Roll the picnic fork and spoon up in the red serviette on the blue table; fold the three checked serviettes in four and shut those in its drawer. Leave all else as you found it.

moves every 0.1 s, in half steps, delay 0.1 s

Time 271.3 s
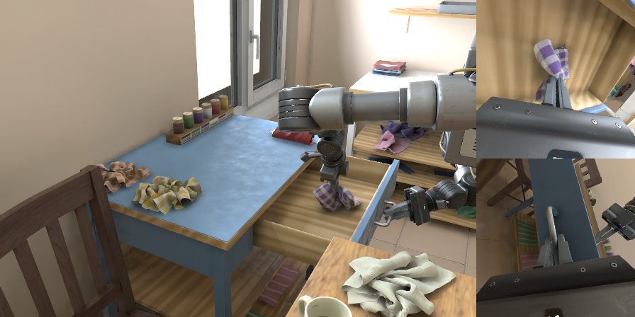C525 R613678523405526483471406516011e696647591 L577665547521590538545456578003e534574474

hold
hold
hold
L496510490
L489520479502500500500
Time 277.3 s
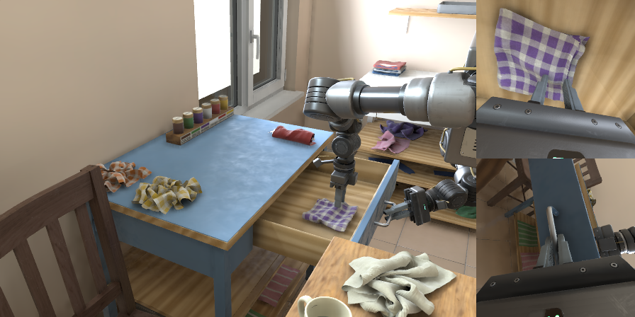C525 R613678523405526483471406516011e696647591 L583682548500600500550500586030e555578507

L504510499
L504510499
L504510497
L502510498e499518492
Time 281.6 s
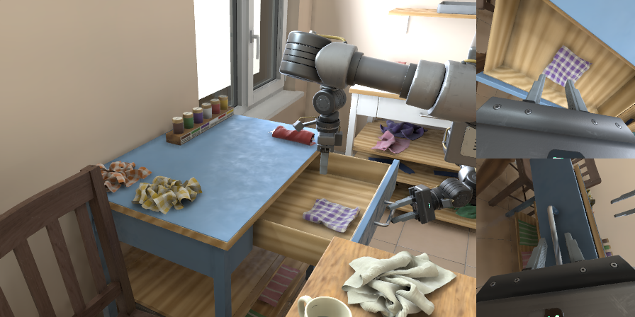C525 R619677524405526483471406516036e700645592 L562638528500600500520500598040e536543479

R528462508 L456488462500468500500
R505440507e534488509 L456490462500468500500
R495428507 L456488462500468500500
R495426507 L458486464500468500500
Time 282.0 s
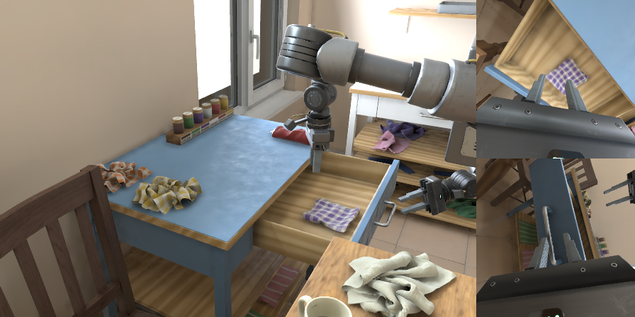C525 R625669526405526483471406516030e707643595 L553634520500600500496500600040e533540468

R495426507 L458486464500468500500
R490432512 L456488464498468500500e495482456
R466452532500502500500 L456488462498466500500e500470460
R441474552500504498500 L458486464500466500500e500476458
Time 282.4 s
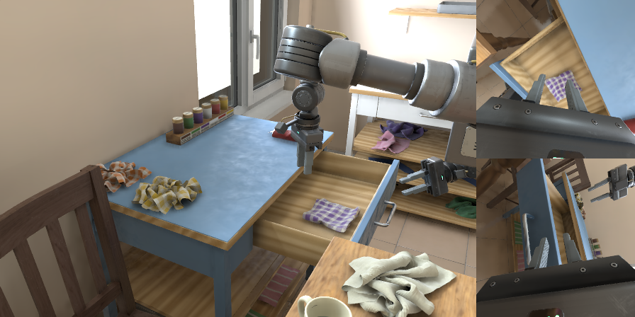C525 R624653528405527483471406516030e710642596 L544631512500600500472500596040e531538458

R426484560499506496500 L458486464500468500500
R425486562499506494500e434486545 L458488464500468500500
R426486560499506496500e431480551 L458488462500468500500
R427486562499506496500 L458488462498468500500
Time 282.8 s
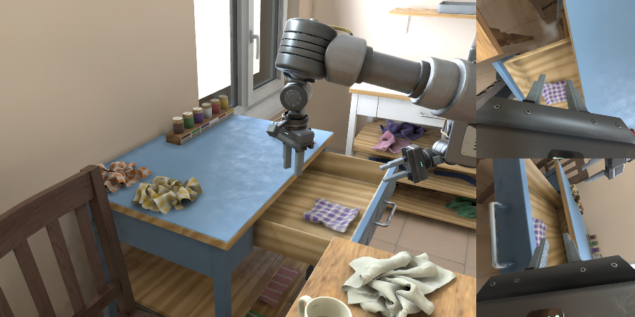C525 R609649540405529487469407518030e699640604 L535628505500600500449500586040e531535448

R427486562499506494500 L458488464498468500500
R427486562499504494500 L458488466500468502500
R427486562499504496500e433442565 L456486464500468502500
R432486559499504496500e438438560 L456486462500468500500
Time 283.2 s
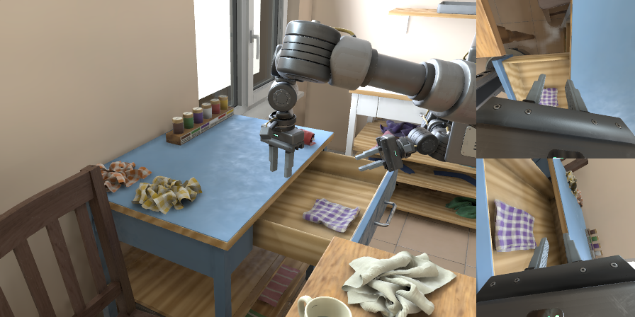C525 R593645553406532490466408520030e685632616 L526626497500600500430500571040e531535440

R459490535e463458536 L458488462500468500500
R486496514500502498500 L462488465500470500500
L478492477500482500500
L493496493
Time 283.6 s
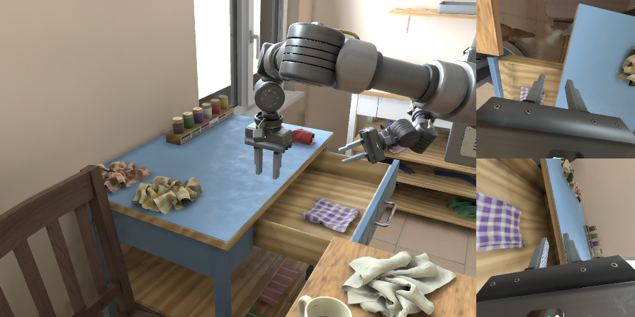C525 R584644561406534492465409521030e676623624 L516623489500600500415500553040e531535433

hold
L500500502
hold
R497496494500498502500
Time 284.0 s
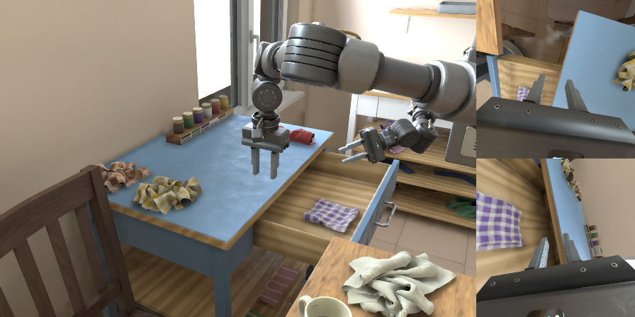C525 R584644561406534492465409521030e676623624 L515623488500600500414500550040e531535432

R490490489499496504500
R483482480497492507500
R475472467494486511500
R467464457492480513500
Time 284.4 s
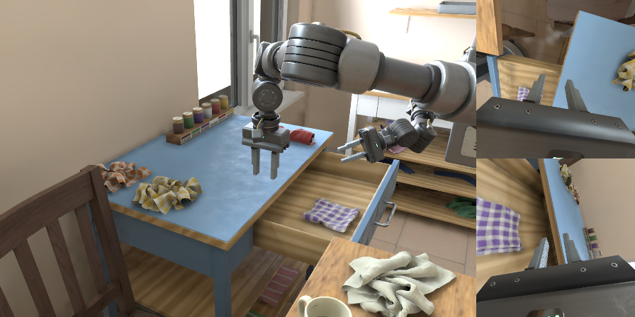C525 R582642559406531489467408521030e674623624 L515622488500600500414500550040e531535432

R465458445490474512500
R468458436489468510500
R473462429489462508500
R479468428490456502500
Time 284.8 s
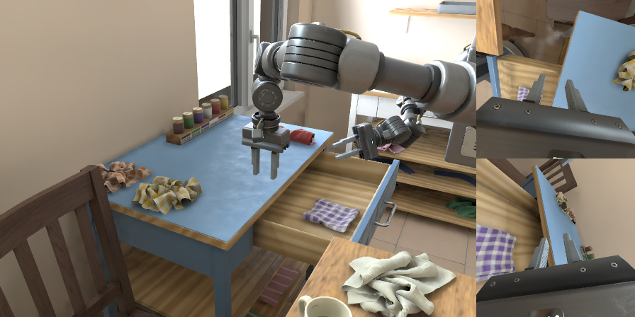C525 R575633548407522470471407522030e664616627 L515622488500600500414500550040e531535432

R487480431491454493500
R496494438495454483500
R507510454500454472500
R513522478506460461500
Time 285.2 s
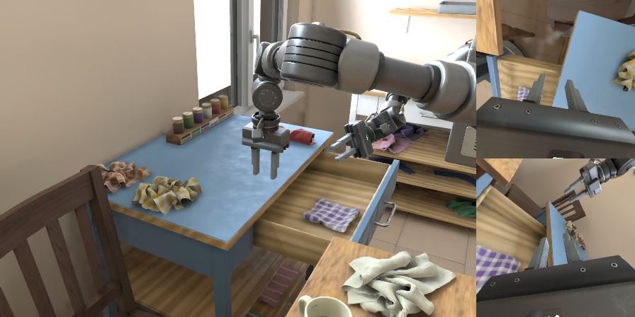C525 R572629533422522441462409517030e651602632 L515623488500600500414500550040e531535432

R517532503514468449500
R515536534521478442500
R516536564527490437500
R516526593532504434500
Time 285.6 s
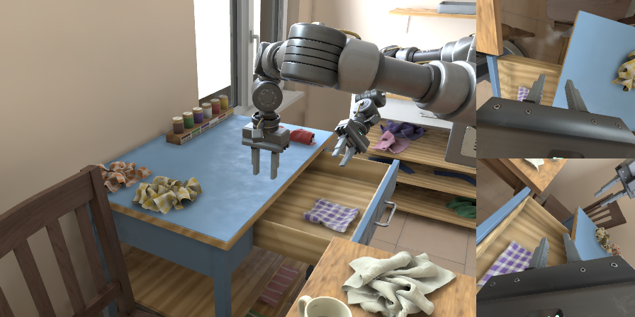C525 R575635533450549429431427498030e639579634 L515623488500600500414500550040e531535432

R515512613537516436500
R516494627539528439500
R517478633542538445500e485380480
R517462633543546451500
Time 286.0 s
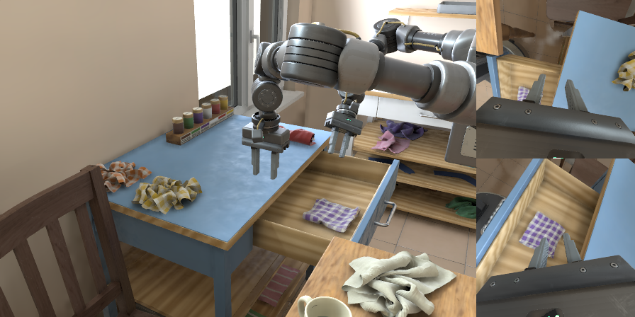C525 R578638556475582449406467494030e634555633 L515623488500600500414500550040e531535432

R518448627540550459500
R521442612535548466500
R523440598532546473500
R520444580527542480500
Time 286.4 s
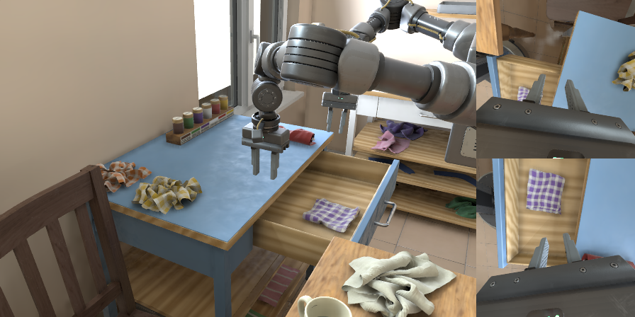C525 R582628582490598480403495523030e634534629 L515623488500600500414500550040e531535432

R517450560522536486500
R515462542517526491500
R510478525509514495500
R504492510504506497500
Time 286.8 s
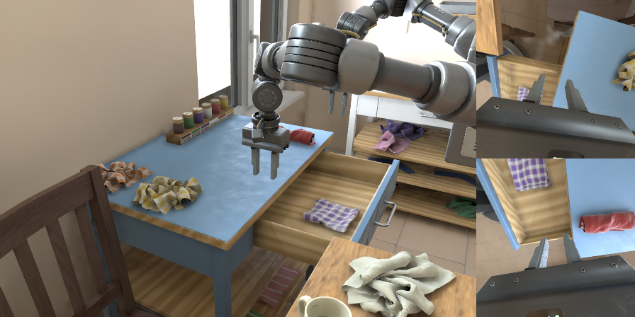C525 R586617596498600498412500548030e636524626 L515623488500600500414500550040e531535432

hold
R500500500
hold
hold
B505500500
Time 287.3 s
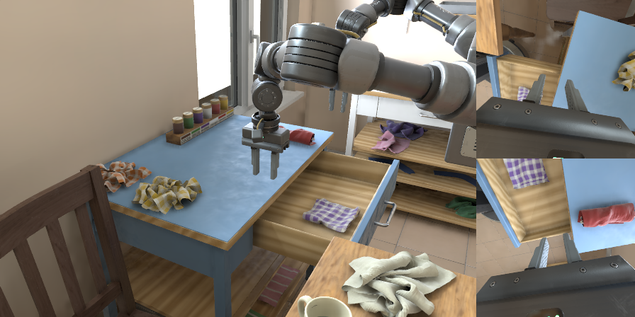C525 R586616597500600500414500550030e636523626 L515623488500600500414500550040e531535432

B517500500
B531500500
R493504505500500498500 B543500500
B553500500
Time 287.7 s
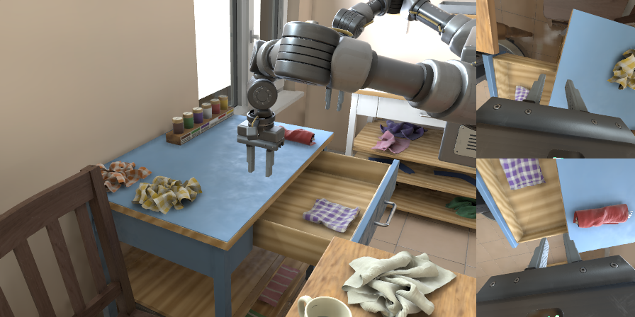C525 R581616600499600500414499550030e630523629 L510622491500600500414500550040e525535435

B559500499
B562500499
B561500499
B556500500
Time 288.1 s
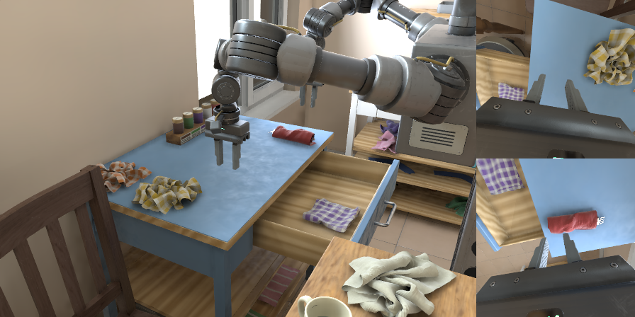C525 R559616613500600500414500550030e609523642 L488622504500600500414500551040e504535448

R502500498 B548500500
B539500500
B526500499
R504496497 B512500500
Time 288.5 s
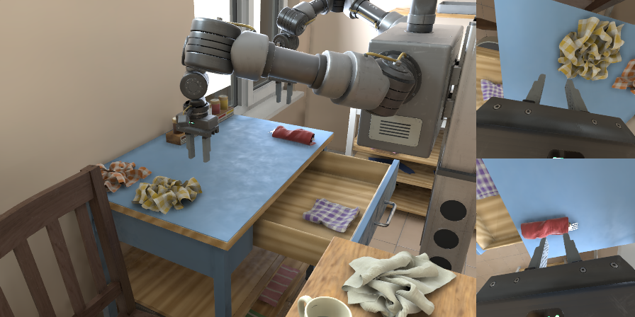C525 R540617624500600500414500550030e590523652 L469623515501600500414501551040e485535459

hold
hold
hold
hold
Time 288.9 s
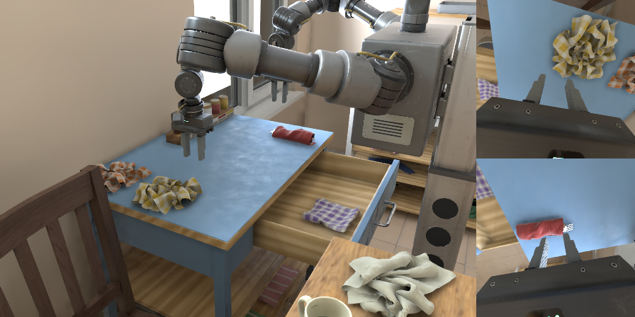C525 R538616625500600500414500550030e587523654 L467622516500600500414500551040e483535461

hold
hold
hold
L503520504500500500506
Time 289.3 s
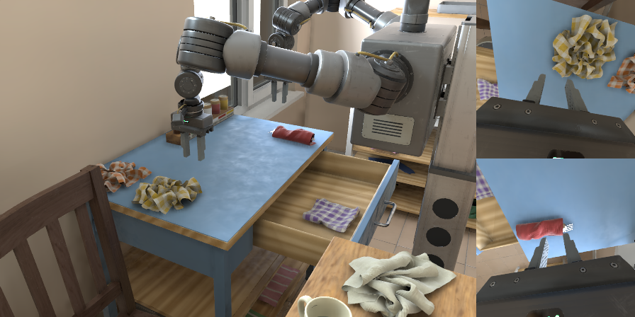C525 R538616626500600500414500550030e588523654 L467623517500600500414500551040e483535461

L502544510
L502556512
L502556512
L502554512
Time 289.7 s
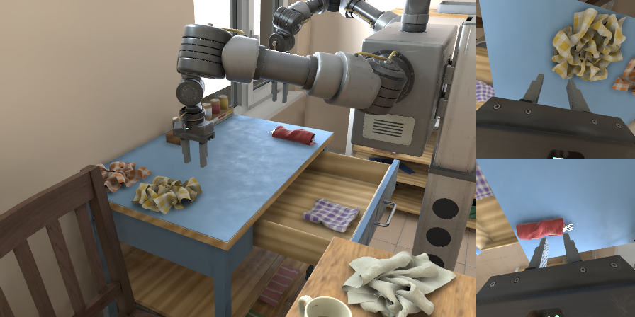C525 R538616626500600500414500550030e588523654 L467630518500600500414501551046e481539463

L502548510500498502500
L503530508
hold
L500500500
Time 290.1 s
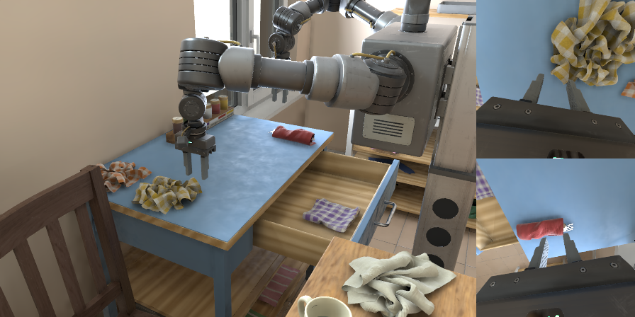C525 R538616626500600500414500550030e588523654 L468640520500600500413500550046e480546466

hold
L500504498
L500532500
L498558500e496532511
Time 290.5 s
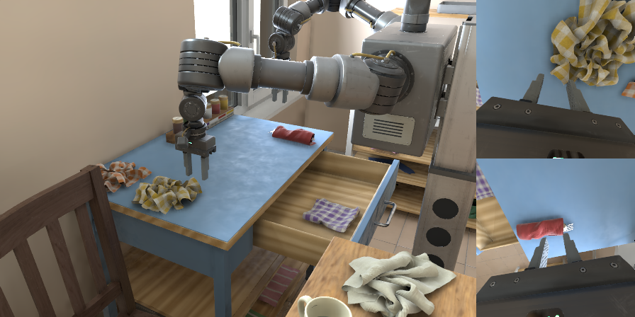C525 R538616626500600500414500550030e588523654 L468640520500600500413500550046e480546466

L498560500e496532513
L498542500
L502522500
hold
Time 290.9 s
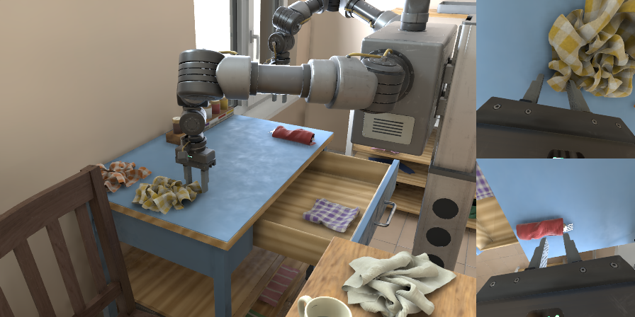C525 R538616626500600500414500550030e587523654 L467651520500600500413500550046e479552468

hold
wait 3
L500500500
L500502500
hold
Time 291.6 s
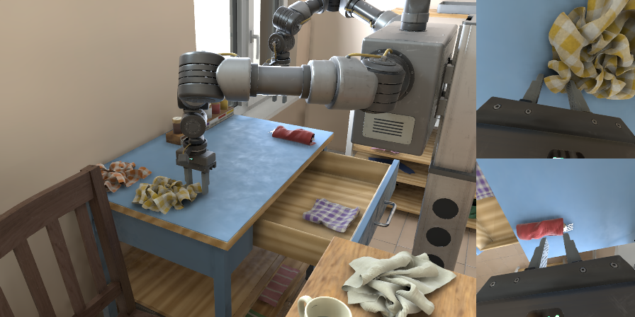C525 R538616626500600500414500550030e587523654 L468652520500600500413500550046e479553468

L500502500
L500504500
L500504500
L500502500500500500495
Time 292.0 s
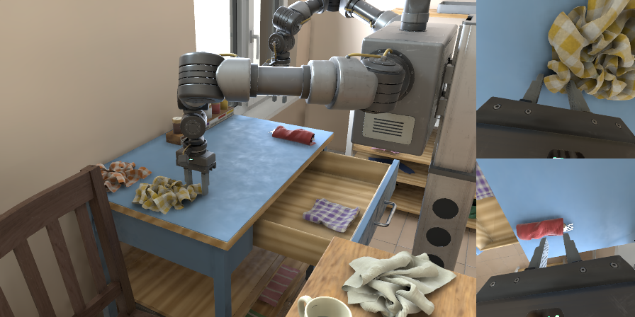C525 R538616626500600500414500550030e587523654 L468653520500600500413500550046e479554469

L500502500
L500504500
L500504500
hold
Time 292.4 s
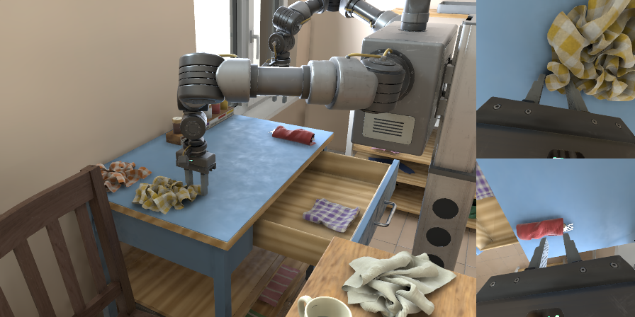C525 R538616626500600500414500550030e587523654 L467653520500600500413500550041e479554469

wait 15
L500504500
hold
hold
hold
hold
L500502500
L500502500500502500494
L500504500
L500504500500500498500
hold
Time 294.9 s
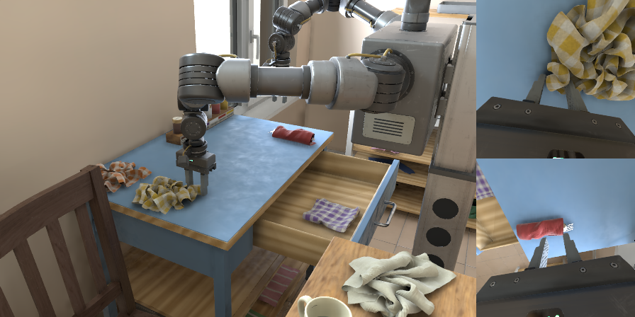C525 R538616626500600500414500550030e587523654 L467654520499600500414499550035e479554468

L500502500500500500495
L500502500500500500500
L502504498500500498497
hold
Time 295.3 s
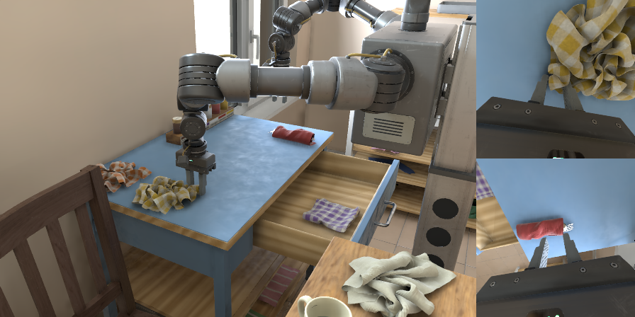C525 R538616626500600500414500550030e587523654 L467653521499600501413499550030e479554468

L502502498500500500496
hold
L502504500
hold
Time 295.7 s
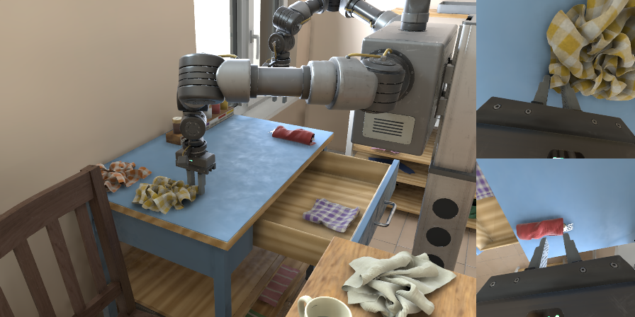C525 R538616626500600500414500550030e587523654 L467653521499600501413499550023e479554468

L502502500498500498495
hold
L500504498500500500497
hold
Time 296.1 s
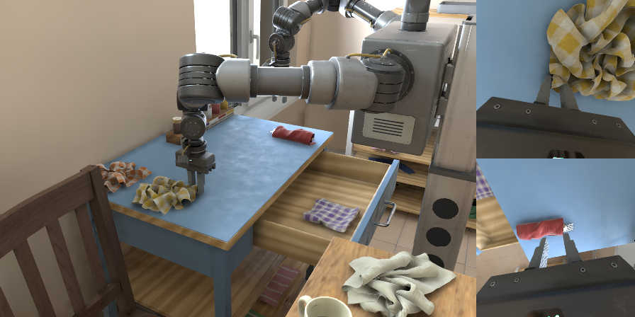C525 R538616626500600500414500550030e587523654 L467653521500600500413499550016e479554469

L502504498500500498496
hold
hold
L502502498
L502502498498502500494
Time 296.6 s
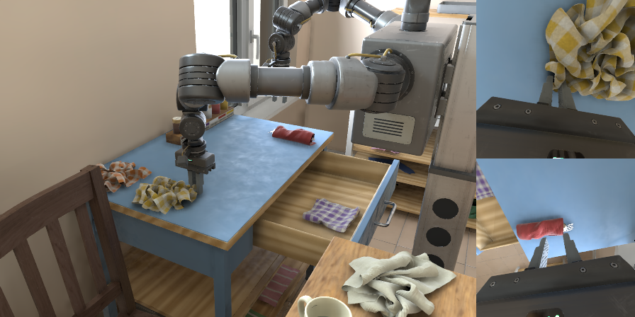C525 R538616626500600500414500550030e587523654 L467653521500600501413499550012e479554469

L500504500500500500494
L500504500500500500500
hold
L500502500
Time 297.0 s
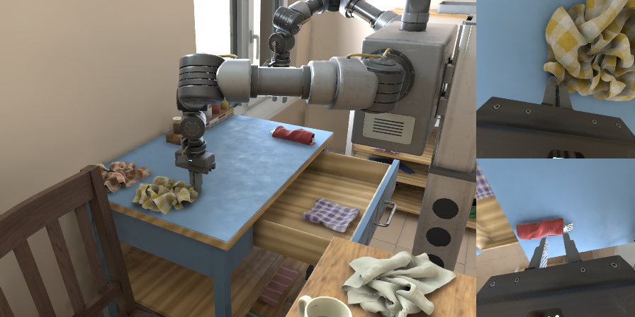C525 R538616626500600500414500550030e587523654 L467653521499600501413499550004e479554469

hold
hold
L500504500
hold
hold
L500502500
hold
hold
L500504500
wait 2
L500502500
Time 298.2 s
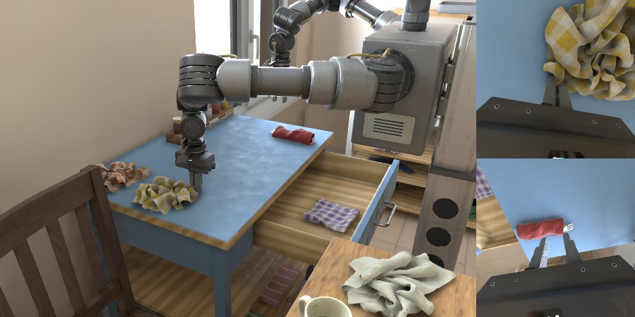C525 R538616626500600500414500550030e587523654 L467653521500600500414500550003e479554469

hold
hold
L500504500
hold
hold
L500502500
hold
hold
L500504500
hold
hold
L500502500
hold
hold
L500504500
hold
hold
L500502500
hold
hold
L500504500
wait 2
L500502500
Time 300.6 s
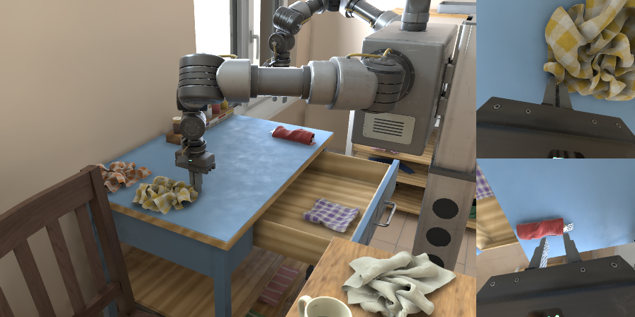C525 R538616626500600500414500550030e587523654 L467653521500600500414500550003e479554469

hold
hold
L500504500
hold
hold
L500502500
hold
hold
L500504500
hold
hold
L500502500
hold
hold
L500504500
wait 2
L503490504
L505480507
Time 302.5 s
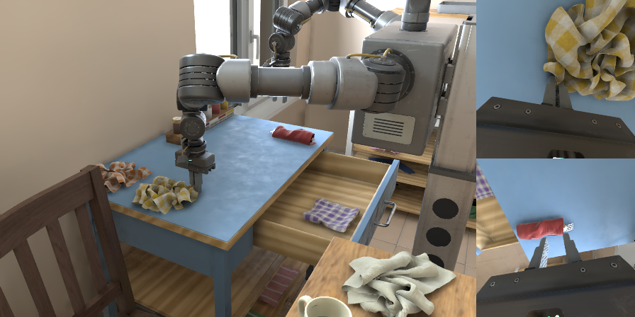C525 R538616626500600500414500550030e587523654 L467653521500600500414499550003e479554469

L507474509500500498500
L510474511
L516478522
L522486535
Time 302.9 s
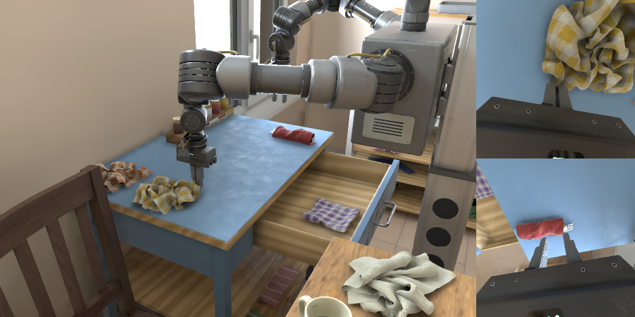C525 R538616626500600500414500550030e587523654 L468649522501600500414500550003e479552469

L527490542
L529490542
L527490542
L527490542
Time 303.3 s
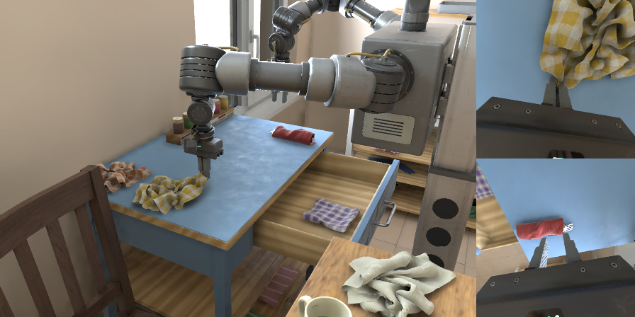C525 R538616626500600500414500550030e587523654 L474646531501600500414500550003e479551476

L530494548e505496548
L531498556e509494559
L531500558e511500561
L531500558
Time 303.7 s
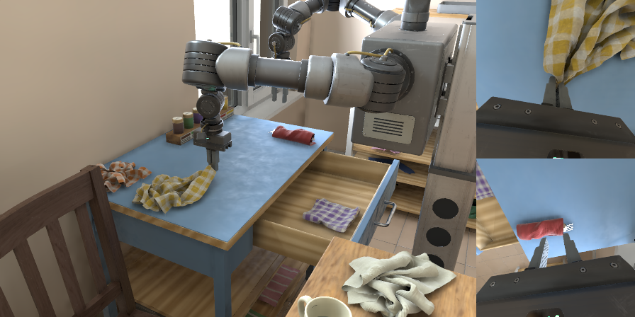C525 R538616625500600500414500550030e587523654 L479645540501600500414500550003e481550486

L533500558
L533500558
L531500558
L531500558
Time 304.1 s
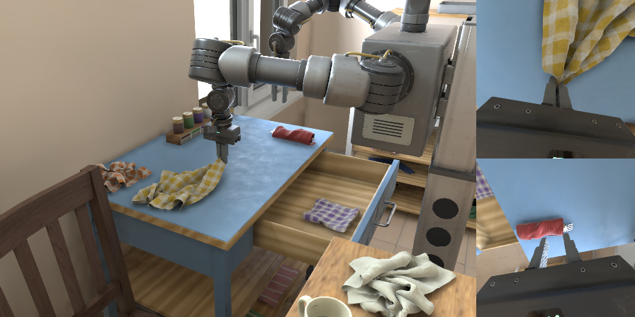C525 R538616626500600500414500550030e588523654 L487645554501600500414501550003e483551498

L531500558
L531498558
L533498558
L533500558e529498558
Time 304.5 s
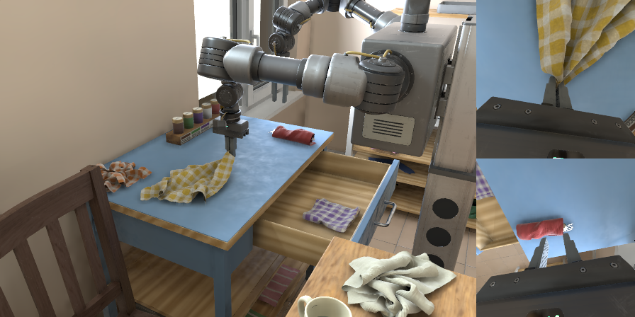C525 R538616626500600500414500550030e588523654 L493645566501600500413501550003e488552511

L531500558
L529500554
L519502533
hold
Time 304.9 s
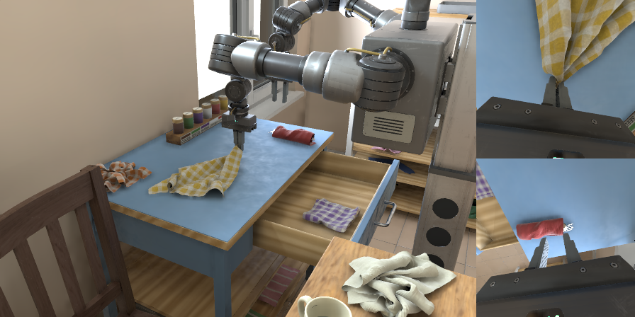C525 R538616626500600500414500550030e587523654 L500645578501600500414501550003e494552523

hold
L500498498
hold
hold
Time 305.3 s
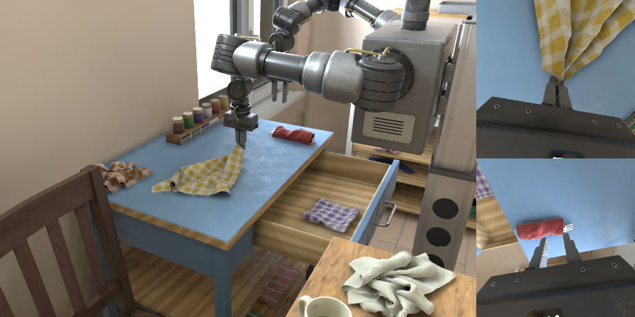C525 R538616625500600500414500550030e587523654 L501645580501600500413500550003e495553524

hold
hold
L500498500
hold
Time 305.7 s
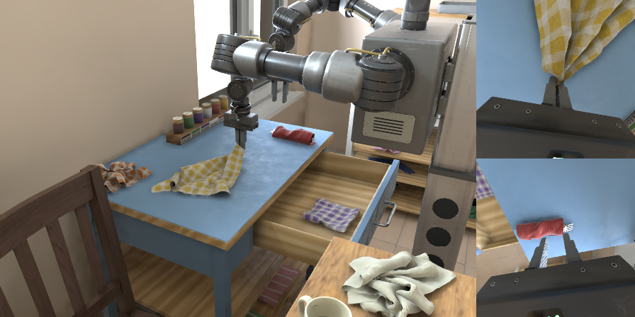C525 R538616626500600500414500550030e587523654 L501645580501600500413500550003e495553524

hold
hold
L500500502500500500537
L500502502
R500500500 L502502502
